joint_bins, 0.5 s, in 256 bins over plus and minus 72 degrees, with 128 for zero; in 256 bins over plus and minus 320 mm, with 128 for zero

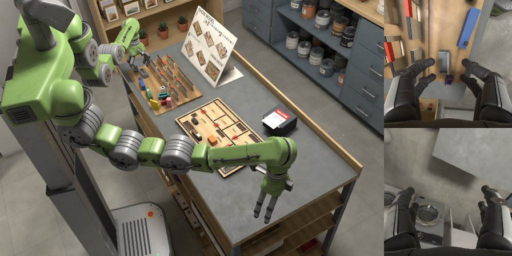R joints 26 53 30 28 123 144 57, 623 -464 299, 0 0 -100, 76 64 0, 126, tips 18 -74 147, 18 74 147, -18 74 147, -18 -74 147. L joints 68 20 51 17 35 -109 -12, 282 691 90, 0 -1 -100, -93 -36 0, 52, tips 18 34 147, 18 -34 147, -18 -33 147, -18 34 147. Torso joints 796. Base. Camera 327 -1055 1353, 8 68 -73, 97 -21 -10

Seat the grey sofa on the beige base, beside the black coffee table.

128 128 128 128 128 128 128 255 128 128 128 128 128 128 128 128 128 128 128 128 129 132 123 127 127 131 127 104 128 128 128 128 128 128 128 128 128 128 128 128 128 128 128 128
